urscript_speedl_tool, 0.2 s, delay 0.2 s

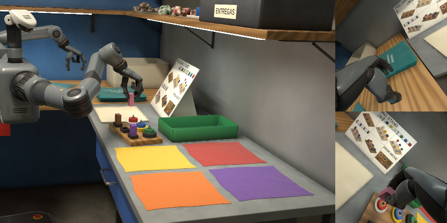R -142 398 1867, 0 100 1, 91 -1 40, 15, tips 17 29 123, 25 61 124, 6 60 124, -14 43 56. L -501 367 2391, 1 100 0, -87 1 -49, 65, tips 17 -6 124, 27 -87 124, 6 -88 124, -13 -40 67. Base. Camera 549, 1 24 97, 100 -5 0

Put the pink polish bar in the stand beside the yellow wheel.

speedl(in_tool([-0.172, -0.095, 0.002, 0.00, 0.00, -0.06]), a=5) # right
rq_move(254) # right
set_thumb([0.000, 0.000, 0.000]) # right
set_index([0.000, 0.000, 0.000]) # right
set_middle([0.000, 0.000, 0.000]) # right
set_ring([0.000, 0.000, 0.000]) # right
speedl(in_tool([0.000, 0.000, 0.000, 0.00, 0.00, 0.00]), a=5) # left
rq_move(85) # left
set_thumb([0.000, 0.000, 0.000]) # left
set_index([0.000, 0.000, 0.000]) # left
set_middle([0.000, 0.000, 0.000]) # left
set_ring([0.000, 0.000, 0.000]) # left
set_base([0.000, 0.000, 0.00])
